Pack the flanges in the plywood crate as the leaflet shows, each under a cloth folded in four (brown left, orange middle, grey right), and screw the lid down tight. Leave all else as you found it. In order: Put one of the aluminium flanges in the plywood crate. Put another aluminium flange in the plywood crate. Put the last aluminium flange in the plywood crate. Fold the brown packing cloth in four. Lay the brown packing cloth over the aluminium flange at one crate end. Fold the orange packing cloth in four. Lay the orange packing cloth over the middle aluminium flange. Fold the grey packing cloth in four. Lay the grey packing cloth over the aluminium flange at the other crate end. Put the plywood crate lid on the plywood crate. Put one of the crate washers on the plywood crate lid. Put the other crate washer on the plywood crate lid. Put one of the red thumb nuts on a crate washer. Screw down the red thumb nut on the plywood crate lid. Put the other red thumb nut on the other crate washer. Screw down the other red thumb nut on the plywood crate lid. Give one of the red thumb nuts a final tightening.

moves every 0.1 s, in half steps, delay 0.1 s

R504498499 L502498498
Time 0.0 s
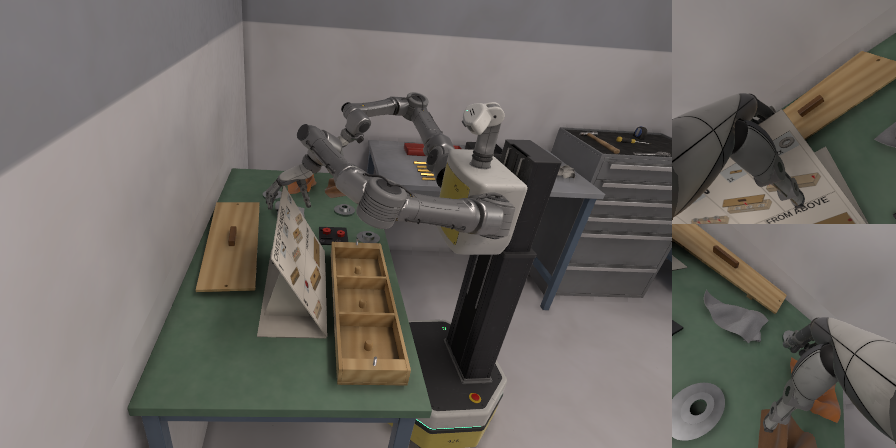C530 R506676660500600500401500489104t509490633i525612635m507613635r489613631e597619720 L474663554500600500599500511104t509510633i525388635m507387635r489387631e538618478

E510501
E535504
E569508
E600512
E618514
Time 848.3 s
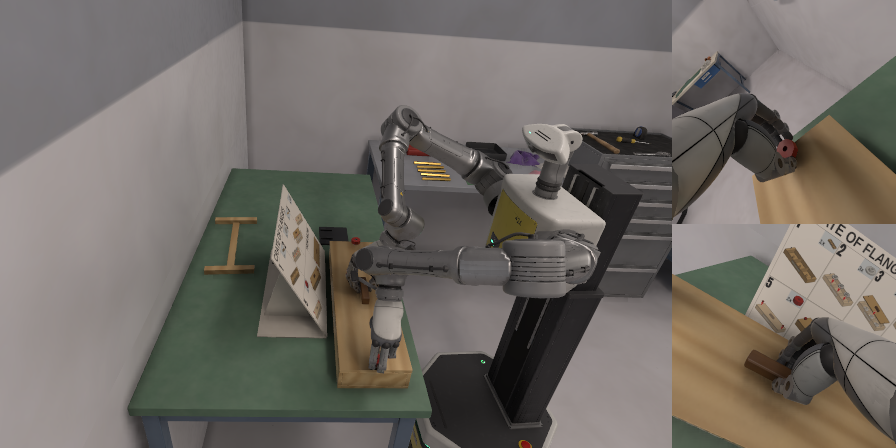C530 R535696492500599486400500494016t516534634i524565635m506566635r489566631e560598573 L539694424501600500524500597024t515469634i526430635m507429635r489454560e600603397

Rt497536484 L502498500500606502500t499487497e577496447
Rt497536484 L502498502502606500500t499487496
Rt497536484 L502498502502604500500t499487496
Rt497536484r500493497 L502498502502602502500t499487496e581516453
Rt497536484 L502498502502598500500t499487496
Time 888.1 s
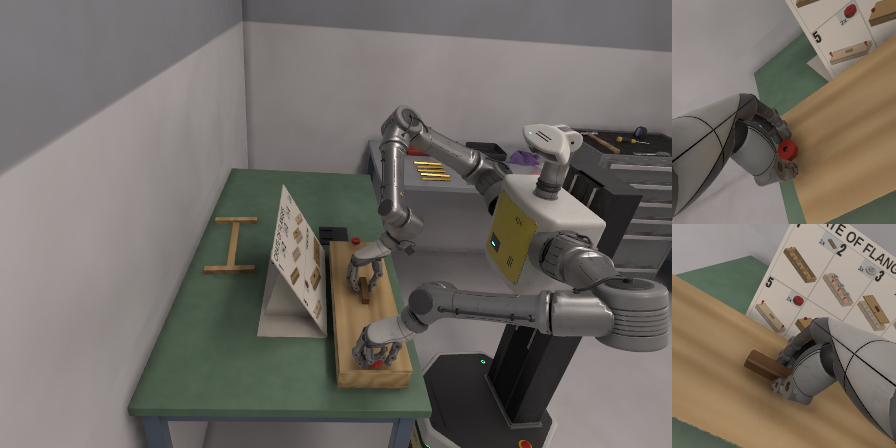C530 R535696492500599486400500494016t516533634i524565635m506566635r489566630e560598573 L539695424500600501600500506039t514477634i526422635m506422635r489456568e629608378

Rt494535485r500495498 L502498504500420498500
Rt494535485 L500498502498398500500
Rt494535485 L498496502498394500500r500500501
Rt494535485 L498498502498394500500
Rt494535485 L502498502496394498500e404498562
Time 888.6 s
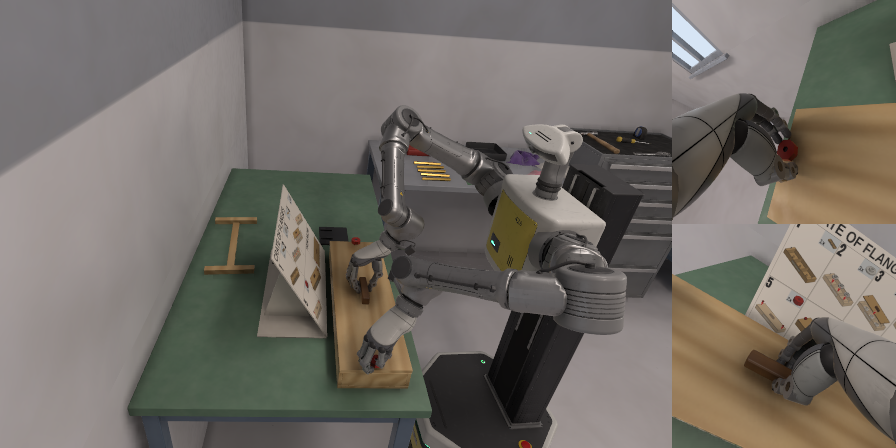C530 R535696492500599486400500494016t516533634i524565635m506566635r489566630e560598573 L539695424499600502560498580039t514477634i526422635m506422635r489457571e611607387

Rt494535485 L502498504496394496500
Rt494535485 L500498504498394498500e420504563
Rt494535485 L502500502498394498500
Rt494535485r500496499 L502496502498394498500
Rt494535485 L502498502498396498500
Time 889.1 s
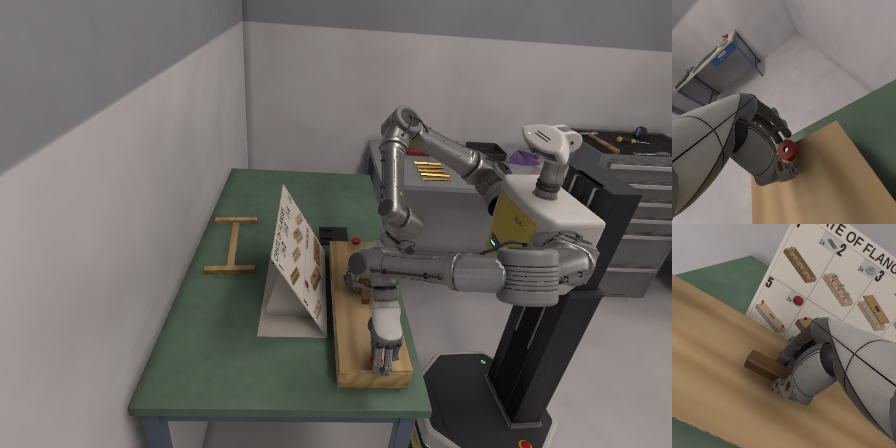C530 R535696492500599486400500494016t516533634i524565635m506566635r489566630e560598573 L539695424499600501466499594039t514477634i526422635m506422635r489457571e593610400

Rt494535485 L500500502500396498500e460534526
Rt494535485r500495498 L500500502500394498500e471528520
Rt494535485 L502498502500394498500
Rt494535485 L502498502500394498500
Rt494535485 L502500500502400500500
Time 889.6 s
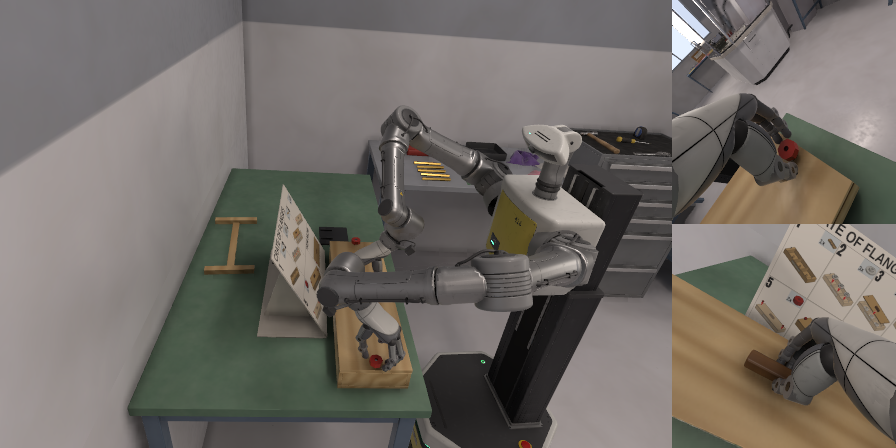C530 R535696492500599486400500494016t516533634i524565635m506566635r489566630e560598573 L539695424500600500403500525039t514477634i526422635m506422635r489457571e587618403

Rt494535485 L502500500500434500500
Rt494535485r500496499 L502498500500474500500
R504510502t494535485
Rt494535485 L500498502
Rt494535485r500495498
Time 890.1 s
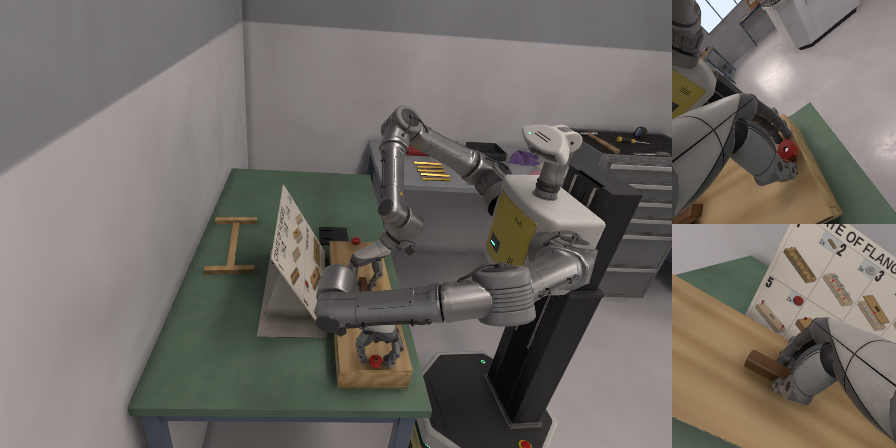C530 R535696492500599486400499494016t516533634i524565635m506566635r489566630e560598573 L539695424500600500400500496039t514477634i526422635m506422635r489457571e588621400

Rt494535485
R504508502t494535485 Lt500499500i500501500m500501500
Rt494535485 Lt501495500i500504500m500505500
Rt494535485
R504510502t494535485 Lt501496500i500504500m500505500
Rt494535485 Lt501496500i500504500m500505500
Rt494535485r500496499 Li500504500m500505500
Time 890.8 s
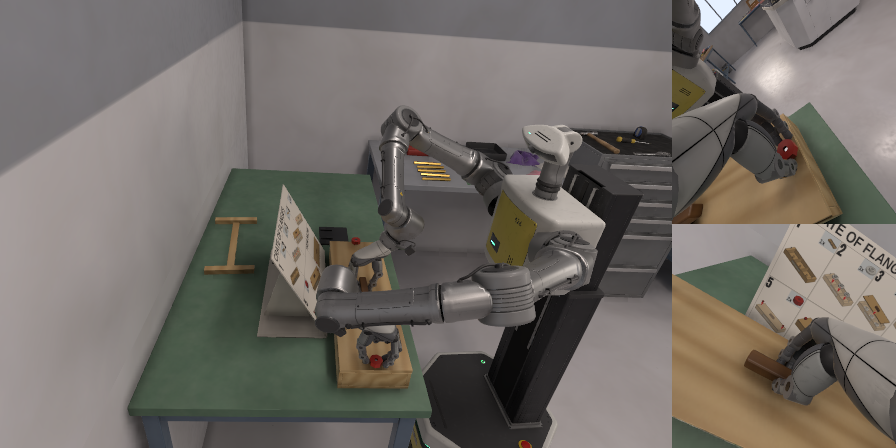C530 R535696492500599486400499494016t516533634i524565635m506566635r489566630e560598573 L539695424500600500400500496028t515472634i526427635m506428635r489457571e588621400

Rt494535485 Lt500501500i500504500m501500500
Rt494535485 Li500505500
Rt494535485r500495498 Lt500497500i499501500m500503499
Rt494535485 Lt501491498i499503499m500506498r500500498
Rt494535485 Lt501491498r500500497
Rt494535485 Lt501491498i499504499m500506498r500500497
Rt494535485r500496499 Lt500491498r500500497
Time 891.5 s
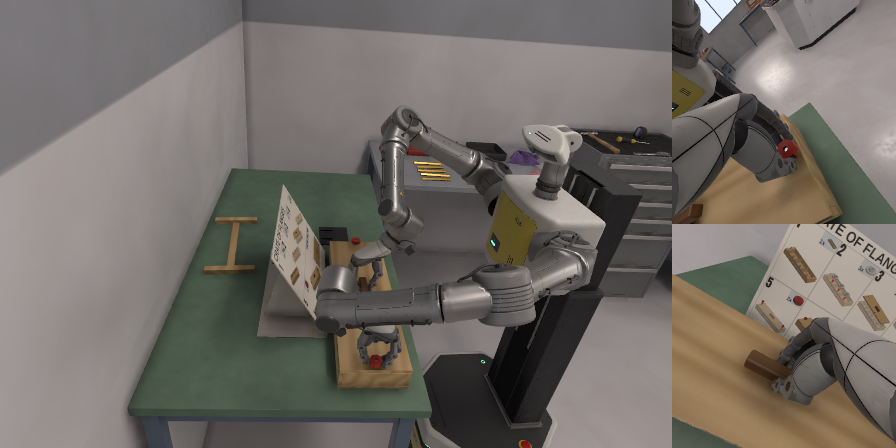C530 R535696492500599486400499494016t516533634i524565635m506566635r489566630e560598573 L539695424500600500400500496025t515470634i526430635m507429635r489456569e588621400

Rt494535485 Lt500491498r500500497
Rt494535485 Lt500491498r500500497
Rt494535485m500489495r500495498 L502498502500504500500t500491498r500500497
Rt494535485 L502498502500538500500t500491498r500499497e489490515
Rt494535485 L502498502500580500500t500491498r500499497
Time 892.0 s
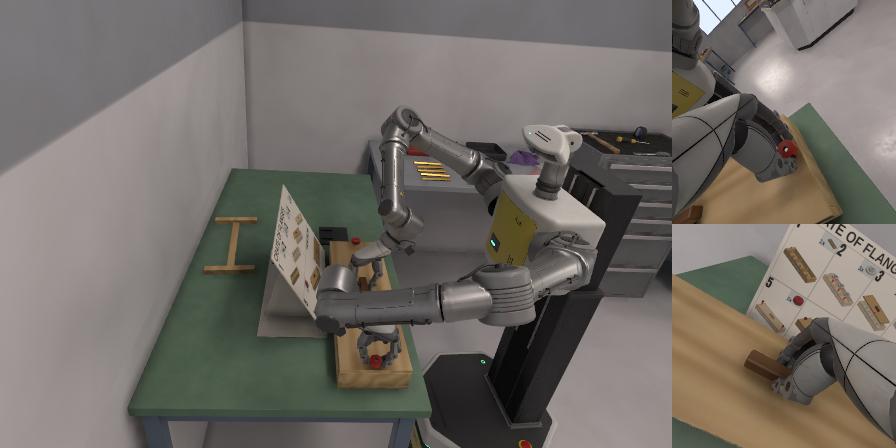C530 R535696492500599486400500494016t516533634i524565635m506566635r489566630e560598573 L539695424500600501400500507025t515470634i525430635m507430635r489456564e588619401

R504508502t494535485 L502498504498600500500t500490498i500505499r500499497
Rt494535485 L502498502498606500500t500489497i500505498m499507497r500499498e499464516
R504510500t494535485 L502498502500606500500t500487497i499506498
Rt494535485 L502498502500606500500t500486496i499506498m499508497r500498499
Rt494536485m500489496r500496499 L502498502498606502500t500486497
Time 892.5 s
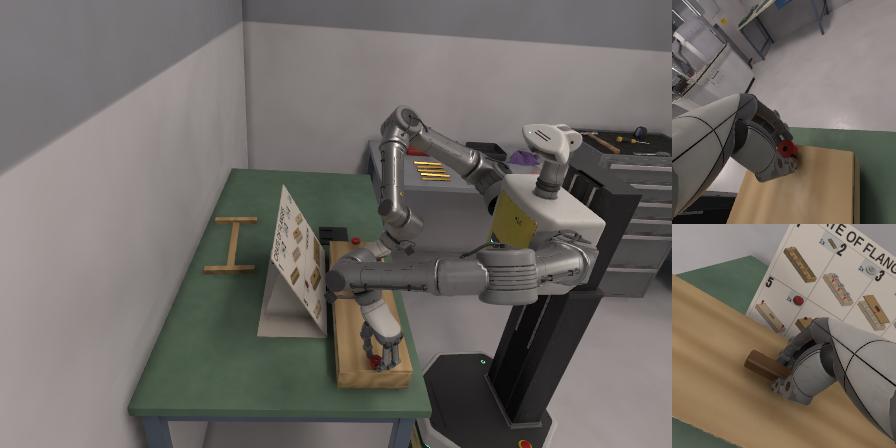C530 R535696492500599486400500494016t516533634i524565635m506566635r489566630e560598573 L539695424500600501449499586024t515470634i525430635m506430635r489454561e590610403

Rt494535485 L502498502498606502500t500487497m500507498e537468478
Rt494535485 L502498502500604500500t500487497
Rt494535485 L502498502500606500500t500487497
Rt494535485 L502498502500606500500t499487496
Rt494535485 L502498500500606502500t499487496e577496447
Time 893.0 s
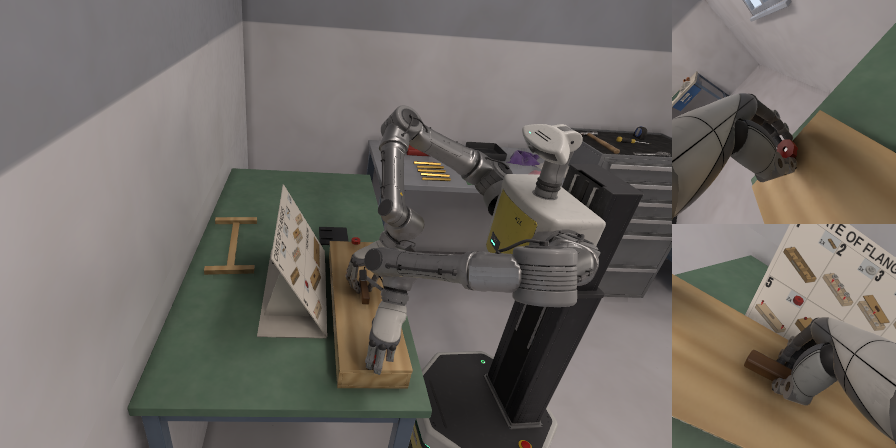C530 R535696492500599486400500494016t516533634i524565635m507566635r490566630e560598573 L539695424501600500543500590024t515470634i525431635m506430635r489453560e604604393

Rt494535485 L502498500500606502500t499487496
Rt494535485 L502498502502606502500t499486497i499505499
Rt494535485 L502498502502602500500t499487497
Rt494535485 L502498502502596500500t499487497e568518464
Rt494535485 L502498500502568502500t499487496
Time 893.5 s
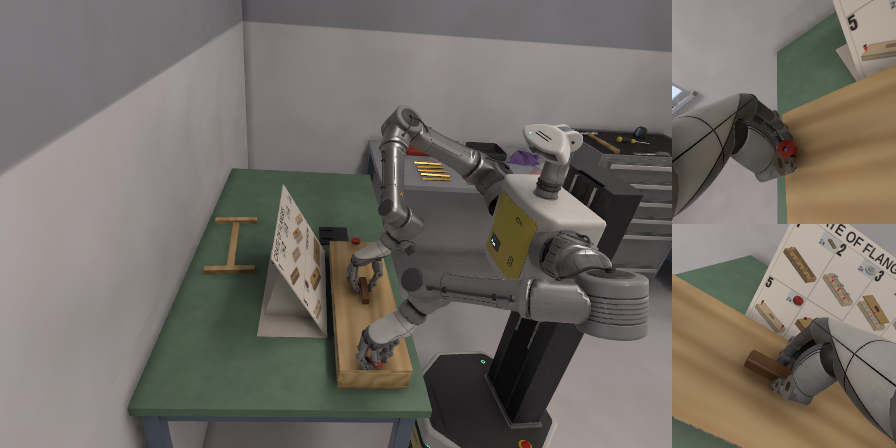C530 R535696492500599486400499494016t516533634i524565635m507566635r490566630e560598573 L539695424502600499598499517024t515470634i525430635m506430635r489453560e625607380

Rt494535485 L500496500t499487496
Rt494535485 L500498500504506502500t499487496
Rt494535485 Lt498487496
Rt494535485 Lt498486496
Rt494535485 Lt498488497i500504499
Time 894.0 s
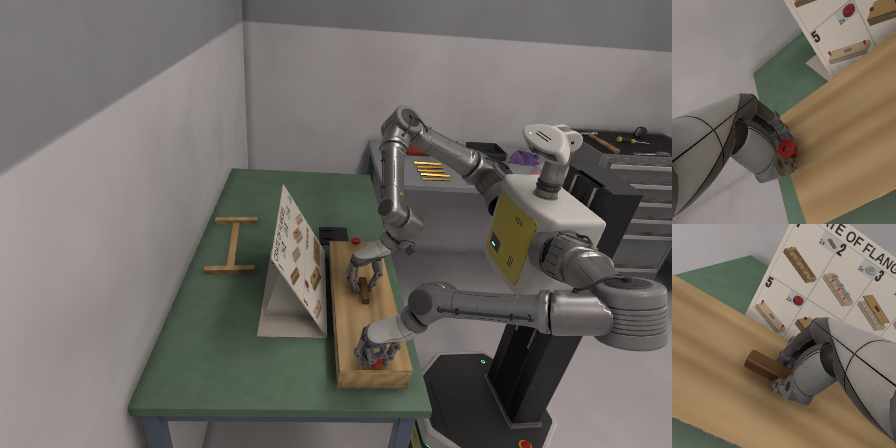C530 R535696492500599486400500494016t516533634i524565635m507566635r490566630e560598573 L539695424500600501600500505024t515471634i526431635m506430635r489453560e629608378

Rt494535485 Lt499494499i500502499m500503499
Rt494535485r499495498 Lt500501500i499500500m500499500
Rt494535485 Li500499500
Rt494535485 Li500499500m500499500
Rt494535485 Lt500501500i500499500m500499500
Rt494535485 L502498502t500501500i500498500m500498500
Rt494535485 Lt499505500i500494500m500494500r500501502
Rt494535485 Lt499505500i500494500m500494500r500502505
Rt494535485 Lt499503500i500495500r500503507
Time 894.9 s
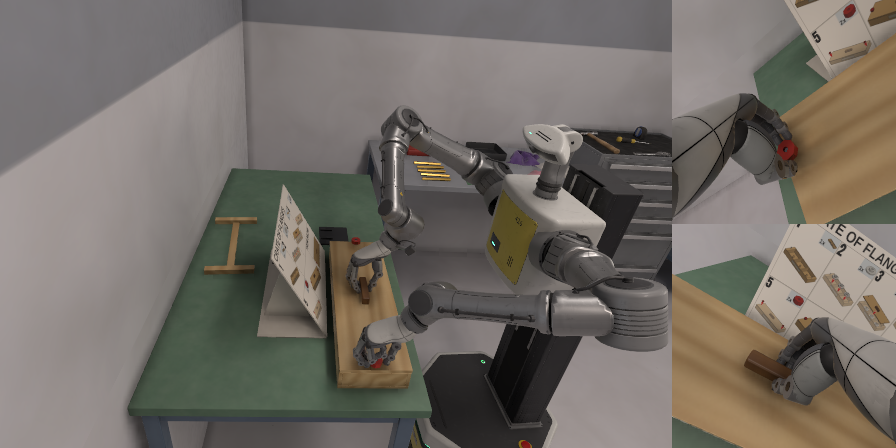C530 R535696492500599486400500494016t516533634i524565635m507566635r489566630e560598573 L539695424500600501600500505036t514476634i525424635m506424636r489454562e629608378

Rt494535485 Lr500502507
Rt494535485 L502500502498470498500r500501505e478504507
Rt494535485 L502500502500426498500r500500504
R504508502t494535485 L500498502500400500500
Rt494535485 L498496504498394502500
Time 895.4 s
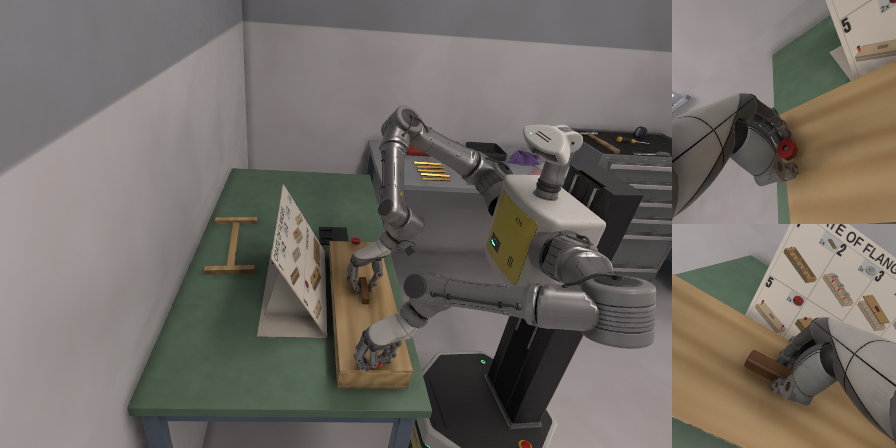C530 R535696492500599486400500494016t516533634i524565635m507566635r489566630e560598573 L539695424501600502588499547039t514477634i525422635m506422636r489456571e621608382

R504510502t494535485 L500496504496394500500
Rt494535485 L502498502496394498500e402496562
Rt494535485 L500498502496392498500
Rt494535485 L500498502496394498500e418504563
R504510500t494535485 L502500502498394498500
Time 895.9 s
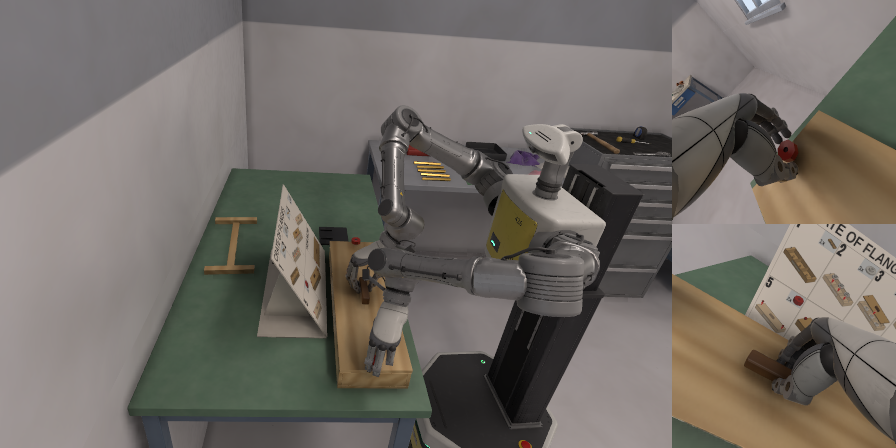C530 R535696492500599486400500494016t516533634i524565635m507566635r489566630e560598573 L539695424500600501509499600039t514477634i525422635m506422636r489456571e598607396

Rt494535485 L502498502498394498500
Rt494535485 L500500502498394498500e450532535
Rt494535485 L500500502500394498500
Rt494535485 L502498502500394498500e471530518
Rt494535485 L502500500500396498500
